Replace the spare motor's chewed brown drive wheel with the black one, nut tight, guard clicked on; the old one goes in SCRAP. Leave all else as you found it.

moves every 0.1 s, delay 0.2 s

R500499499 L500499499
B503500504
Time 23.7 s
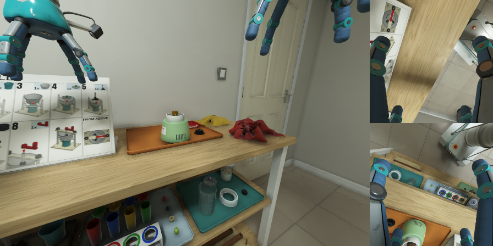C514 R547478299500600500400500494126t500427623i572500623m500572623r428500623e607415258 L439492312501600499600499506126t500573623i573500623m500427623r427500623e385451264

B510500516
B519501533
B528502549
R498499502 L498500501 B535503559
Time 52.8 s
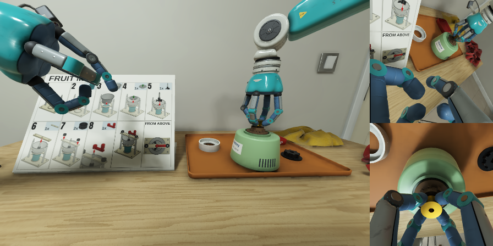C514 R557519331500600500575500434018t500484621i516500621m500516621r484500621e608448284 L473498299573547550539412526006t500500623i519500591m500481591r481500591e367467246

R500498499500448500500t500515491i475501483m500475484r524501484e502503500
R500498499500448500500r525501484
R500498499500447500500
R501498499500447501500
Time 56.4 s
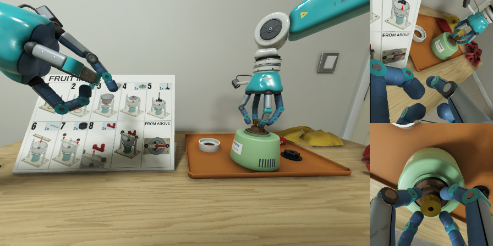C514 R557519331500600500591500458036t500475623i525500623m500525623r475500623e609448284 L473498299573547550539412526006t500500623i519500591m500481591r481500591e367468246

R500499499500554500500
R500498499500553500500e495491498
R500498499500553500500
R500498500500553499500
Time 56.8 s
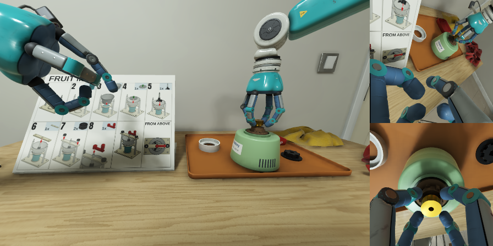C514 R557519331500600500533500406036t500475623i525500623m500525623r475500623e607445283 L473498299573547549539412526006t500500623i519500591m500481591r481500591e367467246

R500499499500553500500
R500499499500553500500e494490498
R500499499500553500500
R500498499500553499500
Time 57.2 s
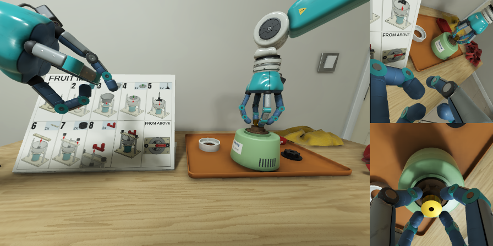C514 R557519331500600500465500406036t500475623i525500623m500525623r475500623e606443283 L473497299573547550539412526006t500500623i519500591m500481591r481500591e367467246

R500498499500553499500
R501499499500553500500
R500499499500553500500
R500499499500553500500e489488498
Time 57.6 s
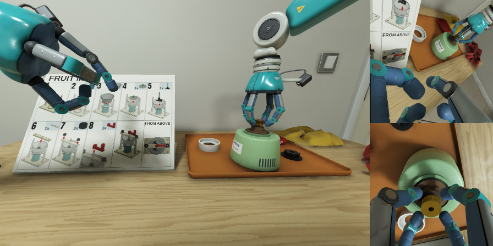C514 R557518331500600500408500460036t500475623i525500623m500525623r475500623e603439282 L473498299573547550539412526006t500500623i519500591m500481591r481500591e367467246

R500498500500550500500
R500498499500531500500
R500499499500511500500
hold
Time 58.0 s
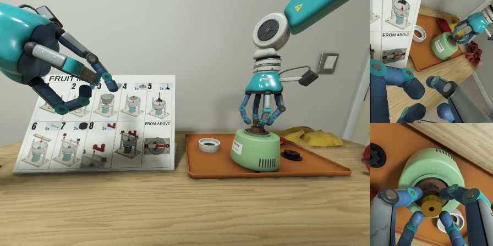C514 R557519331500600500405500532036t500475623i525500623m500525623r475500623e599434281 L473498299573547550539412526006t500500623i519500591m500481591r481500591e367467246

hold
Rt500504500i497500500m500496500r504500500
R500498499500499500500t500511500i489500500m500489500r511500500
R500498499500498500500t500506498i492500498m500492497r508500497
R500499500500498500500t500502500i498500500m500497500r502500500
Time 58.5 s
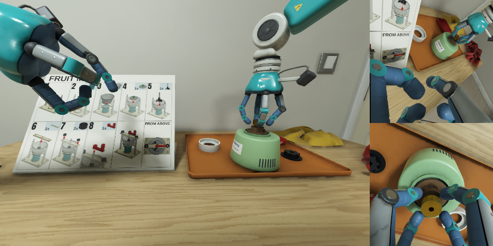C514 R557519331500600500407500536033t500477623i524500623m500523623r477500623e599434281 L473498299573547550539412526006t500500623i519500591m500481591r481500591e367467246

R501500499500495500500t500501500i496500500r500500501
R501499499500489500500t500508497i490500496m500489496r511500496
R500499499500473500500t500515493i480500490m500479490r521500490
R500499500501457500500t500515492i479500488m500477487r522500487
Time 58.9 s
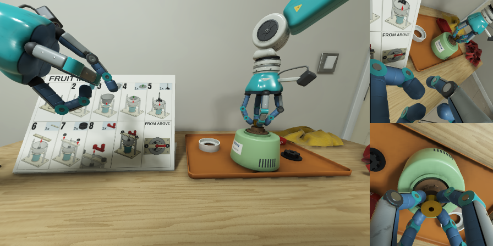C514 R557519331500600500405500530024t500482623i518500623m500519623r481500623e599435281 L473498299573547550539412526006t500500623i519500591m500481591r481500591e367467246

R500498499501449500500m500479488
R500498499500447500500r520500488
R500498499500447500500
R500498499500448500500
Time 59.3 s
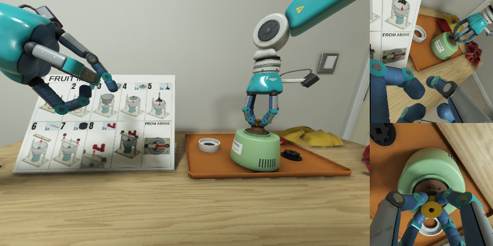C514 R557519331500600500403500476018t500484622i516500622m500516622r484500622e602438282 L473498299573547550539412526006t500500623i519500591m500481591r481500591e367467246

R500498499500448500500
R500498499500447500500e505507501
R500498499500447500500
R500498499500447500500
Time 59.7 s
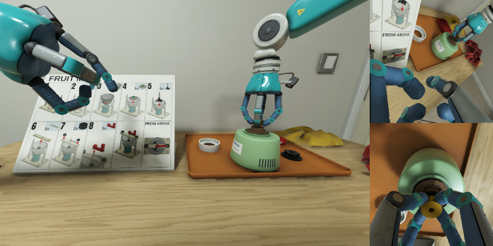C514 R557519331500600500457500410018t500484622i516500622m500516622r484500622e606443283 L473498299573547550539412526006t500500623i519500591m500481591r481500591e367467246

R500498499500447501500
R500498499500447501500e505506500
R500498499500448500500
R500498499500448500500
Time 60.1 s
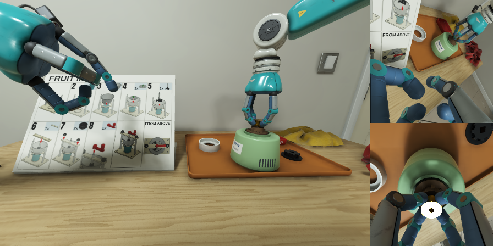C514 R557519331500600500525500403018t500484622i516500622m500516622r484500622e607446283 L473498299573547550539412526006t500500623i519500591m500481591r481500591e367467246

R501498499500447501500
R501498499500447501500
R500498499500447500500t500514492i479500487m501478487r521500487e502503500
R501498499501447500500t500517490i476500485m501475484r524500485
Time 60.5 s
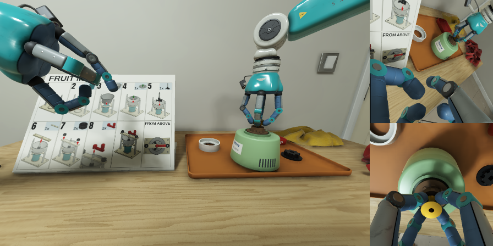C514 R557519331500600500587500450018t500484622i516500622m500516622r484500622e609449284 L473498299573547550539412526006t500500623i519500591m500481591r481500591e367467246

R501498499501447500500t500514492i479500487m501478487r521500487
R501498499500448500500t500513493i481500489m501480488r520500489
R501498499500448500500t500515491i478500486m501477486r522500486
R501498499500447500500t500518490i475500484m501474484r525500484
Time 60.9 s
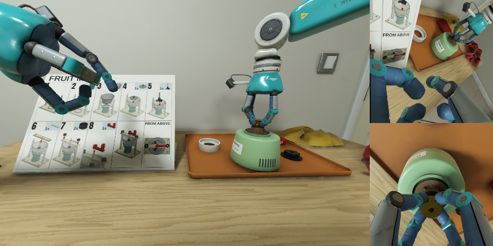C514 R557519331500600500596500527018t500484622i516500622m500516622r484500622e610451284 L473498299573547550539412526006t500500623i519500591m500481591r481500591e367467246

R501498499500447500500t500520488i472500481m501472481r527500481e501504501
R501498499500447500500m501472481
R500498500500447500500t500519488m501472481
R500498500500448500500m501472481
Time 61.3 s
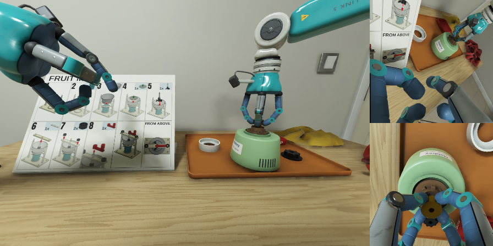C514 R557519331500600500549500587018t500485622i516500622m500516622r484500622e611454285 L473498299573547550539412526006t500500623i519500591m500481591r481500591e367467246

R500498500500447500500e501503500
R500498500500450500500
R500498500500469500500
hold
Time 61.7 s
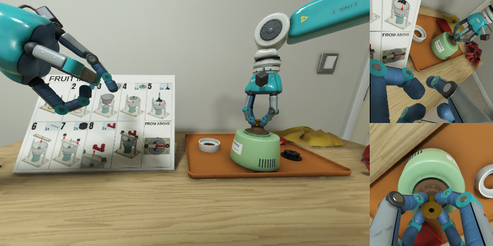C514 R557519331500600500472500596018t500485622i516500622m500516622r484500622e612456285 L473498299573547550539412526006t500500623i519500591m500481591r481500591e367467246

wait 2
R500497499t500510495i485500492m501484492r515500492
Rt500501500i499500500m500499500r501500500
R500497500500502500500t500498500i501500500m500501500r499500500
R500497500500507500500t500497500i502500500m500502500r498500500
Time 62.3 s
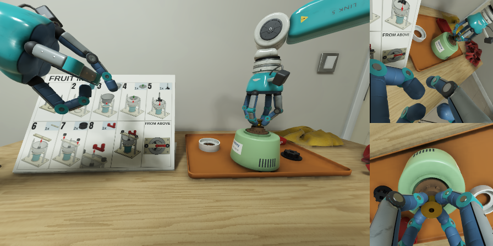C514 R557519331500600500447500585018t500485622i516500622m500516622r484500622e612457285 L473498299573547550539412526006t500500623i519500591m500481591r481500591e367467246

R500498499501525500500t500497499i503500499m500503499r497500499
R500498499500543500500t500495500i505500500m500506500r494500500
R500499499500551500500t500494500i507500500m500506500r494500500e498493499
R500499499500553500500i505500501r495500501
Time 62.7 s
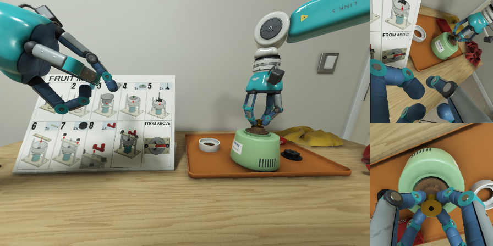C514 R557518331500600500471500596025t500481622i519500622m500519622r481500622e612456285 L473498299573547550539412526006t500500623i519500591m500481591r481500591e367467246

R500498499500553500500
R500499499500553500500t500499501
R500499499500553500500e497492499
R500498499500553500500
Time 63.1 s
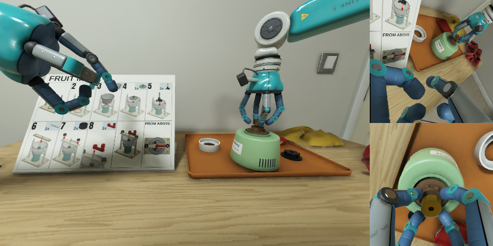C514 R557518331500600500548500588035t500475622i525500623m500524623r476500623e611454285 L473498299573547550539412526006t500500623i519500591m500481591r481500591e367467246

R500498499500554500500
R500499499500553500500
R500499499500553500500
R500498499500553500500e496492499
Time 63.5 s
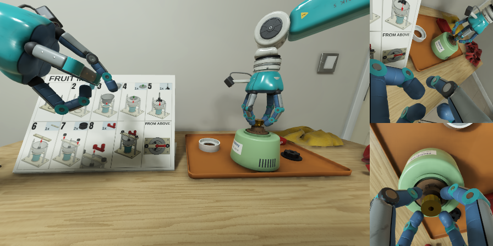C514 R557518331500600500593500536036t500475623i525500623m500524623r476500623e610451284 L473498299573547550539412526006t500500623i519500591m500481591r481500591e367467246

R500498499500553500500
R500499499500553499500
R500499499500553500500
R500498499500553500500e495491499
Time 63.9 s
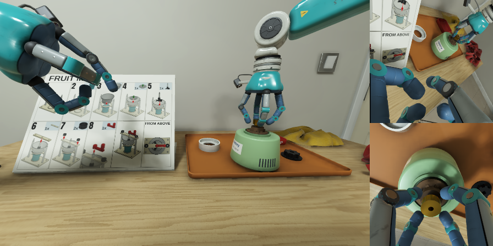C514 R557518331500600500591500458036t500475623i525500623m500524623r476500623e609448284 L473498299573547550539412526006t500500623i519500591m500481591r481500591e367467246

R501498499500553500500
R500499499500554500500
R500499499500554500500
R500498499500553500500
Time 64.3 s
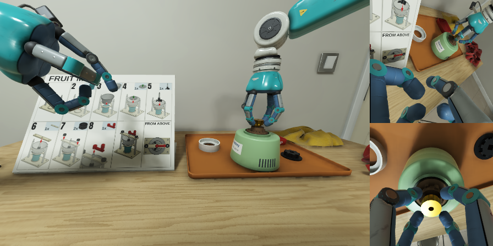C514 R557518331500600500524500403036t500475623i525500623m500524623r476500623e607445283 L473498299573547550539412526006t500500623i519500591m500481591r481500591e367467246

R500498499500553499500e493490498
R500499499500553499500
R500499500500553500500
R500499500500553500500
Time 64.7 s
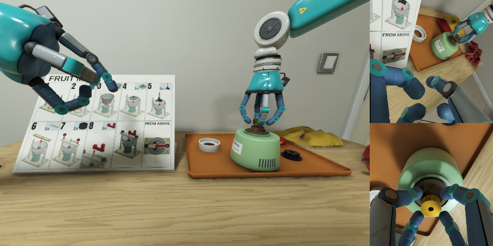C514 R557518331500600500455500410036t500475623i525500623m500524623r476500623e605442283 L473498299573547550539412526006t500500623i519500591m500481591r481500591e367467246

R500498499500553500500e491489498
R500498499500553500500
R500498499500553500500
R500499499500550500500
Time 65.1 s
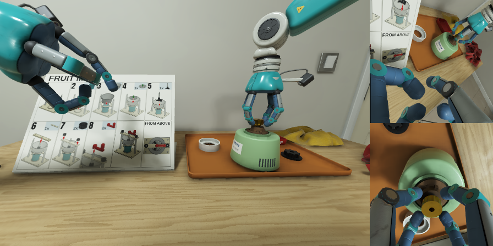C514 R557518331500600500405500469036t500475623i525500623m500524623r476500623e602438282 L473497299573547550539412526006t500500623i519500591m500481591r481500591e367467246

R500499499500531500500
R500499499500511500500
hold
hold
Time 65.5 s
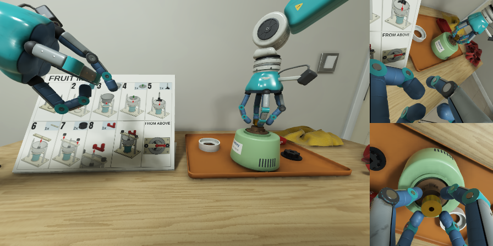C514 R557518331500600500406500535036t500475623i525500623m500524623r476500623e599434281 L473497299573547550539412526006t500500623i519500591m500481591r481500591e367467246

Rt500505500i496500500m500497501r504500500
R500498499500499500500t500511500i489500500m500489501r511500500
R500498499500498500500t500506498i491500497m500492498r509500497
R500499499500498500500t500503500i497500500m500497500r502500500
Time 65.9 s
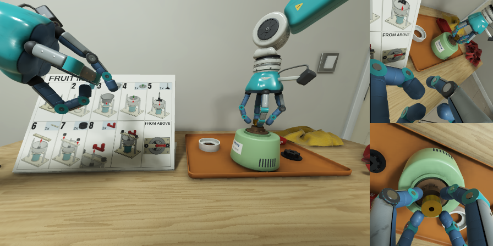C514 R557518331500600500407500536030t500479624i522500623m500522624r478500623e599434281 L473498299573547550539412526006t500500623i519500591m500481591r481500591e367467246

R500500499500495500500t500502499i498500499m500497499r502500499
R500499499500489500500t500511496i486500494m500484493r514500494
R500499499500473500500t500519490i474500485m500473484r526500485
R500499499500457500500t500522487i470500480m500469479r530500480
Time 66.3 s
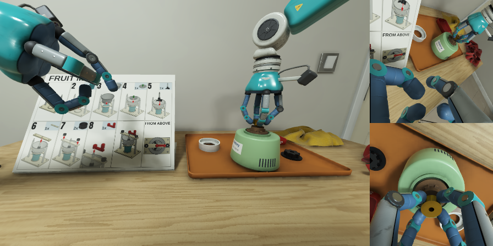C514 R557519331500600500404500527020t500483623i517500622m500517623r483500622e600435281 L473498299573547550539412526006t500500623i519500591m500481591r481500591e367467246

R500499499500449500500
R500499499500447500500i472500481
R500498499500447500500m500471480r528500481e506507501
R500498499500448500500
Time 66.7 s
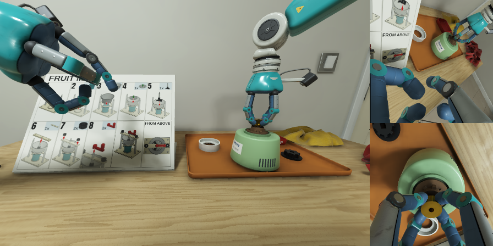C514 R557519331500600500410500457018t500485622i516500622m500516622r484500622e603439282 L473497299573547550539412526006t500500623i519500591m500481591r481500591e367467246

R500499499500447501500
R500498499500447501500
R500498499500447500500
R500498499500447500500e504506501
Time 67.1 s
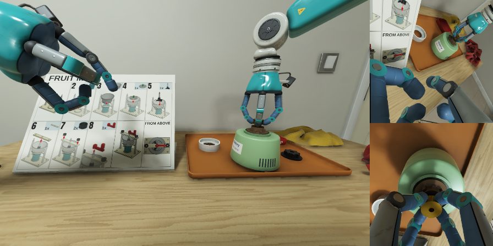C514 R557519331500600500457500410018t500485622i516500622m500516622r484500622e605442283 L473497299573547550539412526006t500500623i519500591m500481591r481500591e367467246

R500498499500447500500
R500498499500447501500
R500498499500447501500
R500498499500447500500
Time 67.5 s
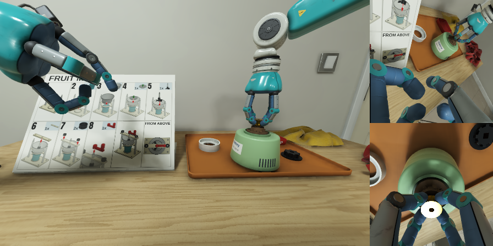C514 R557519331500600500535500406018t500485622i516500622m500516622r484500622e607445283 L473498299573547550539412526006t500500623i519500591m500481591r481500591e367467246

R500498499500448500500e502504501
R500498499500448500500
R501498499500447501500
R501498499500447501500
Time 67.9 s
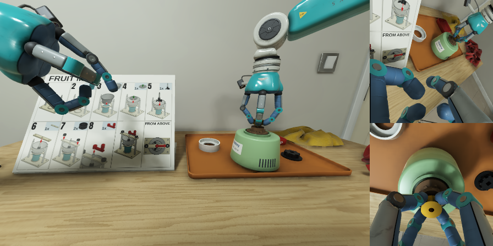C514 R557519331500600500591500459018t500485622i516500622m500516622r484500622e609449284 L473498299573547550539412526006t500500623i519500591m500481591r481500591e367468246

R500498499500447500500
R500498499500447500500e501505501
R501498499500447500500
R501498499500447500500
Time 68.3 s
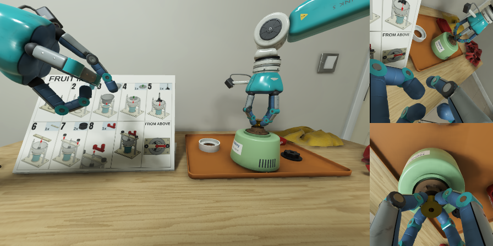C514 R557519331500600500593500537018t500485622i516500622m500516622r484500622e610452284 L473498299573547549539412526006t500500623i519500591m500481591r481500591e367468246

R500498499500447500500e502504500
R500498499500447500500
R500498499500447500500
R500498499500447500500
